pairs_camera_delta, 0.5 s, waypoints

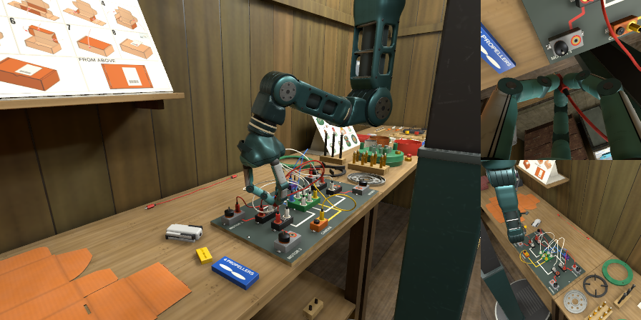R 80 88 601, 30 93 22, 95 -28 -11, 5, tips 0 -10 149, 10 6 150, -9 5 150. Base. Camera 396, -3 -96 -27

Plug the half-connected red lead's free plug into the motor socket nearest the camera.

position x=+46 y=+60 z=+52 rotation rx=+0.2 ry=+5.3 rz=-10.9 grip=+24 thumb thumb_x=+0 thumb_y=+23 thumb_z=-15 index index_x=-36 index_y=-20 index_z=-33 middle middle_x=+36 middle_y=-17 middle_z=-33
